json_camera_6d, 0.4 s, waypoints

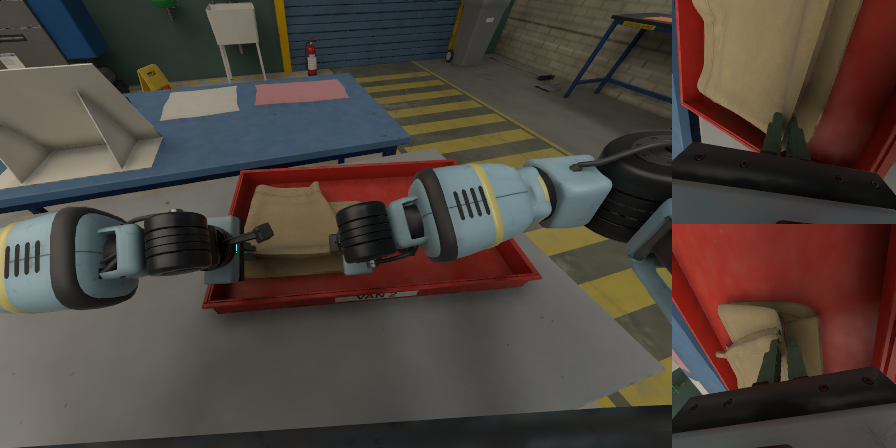R 28 50 524, -5 18 98, 9 98 -18, 10. L -184 62 513, 8 17 98, 7 98 -18, 8. Base. Head -3 48. Camera 485, 0 -67 -74
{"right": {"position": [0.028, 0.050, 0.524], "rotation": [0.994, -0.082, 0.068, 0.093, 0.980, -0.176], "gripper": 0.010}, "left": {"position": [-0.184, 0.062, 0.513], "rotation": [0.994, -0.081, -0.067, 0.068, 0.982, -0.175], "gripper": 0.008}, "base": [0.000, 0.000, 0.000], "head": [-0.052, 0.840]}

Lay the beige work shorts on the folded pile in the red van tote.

{"right": {"position": [0.030, 0.068, 0.521], "rotation": [0.994, -0.081, 0.068, 0.092, 0.980, -0.177], "gripper": 0.005}, "left": {"position": [-0.183, 0.080, 0.510], "rotation": [0.994, -0.081, -0.067, 0.068, 0.982, -0.175], "gripper": 0.008}, "base": [0.000, 0.000, 0.000], "head": [-0.053, 0.840]}
